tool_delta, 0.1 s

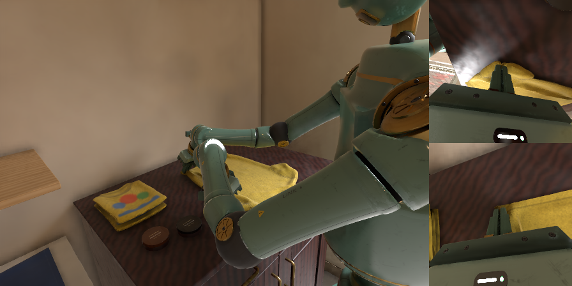R -152 458 936, -44 82 37, 72 7 69, 3. L 22 458 668, 25 94 24, -70 0 72, 2. Base. Camera 487, -2 35 94, 100 6 0

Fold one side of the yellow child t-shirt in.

R501502498501500501502 L495500497500500500498
